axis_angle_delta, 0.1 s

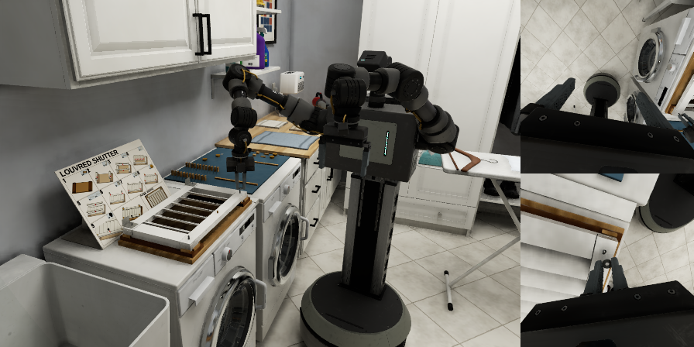R 416 -419 100, 1 0 -100, -61 79 -1, 16. L 605 59 335, 0 0 -100, 0 -100 0, 110. Base. Camera 1542 355 692, -80 -48 -37, -52 86 0

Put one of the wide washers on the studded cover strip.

right position: -0.2 -0.3 -0.1; gripper: 0.9
left position: 0.0 0.0 0.0
base: 0.0 0.0 0.0
